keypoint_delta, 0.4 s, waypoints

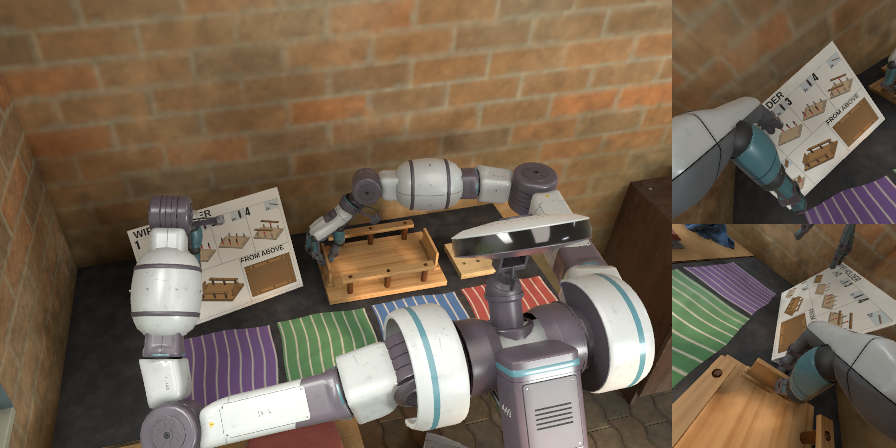R -40 1180 1285, -4 100 0, -97 -4 -25, 3, tips 22 45 153, 30 68 154, 6 68 155. L -363 1015 1123, 0 100 0, 22 0 -97, 119, tips 21 14 152, 30 -130 154, 6 -130 154. Base. Camera 1261, -1 63 77, 100 1 0

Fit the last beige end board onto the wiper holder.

R500504500496501499504501501t501513496i499492497m501495498 L500500500
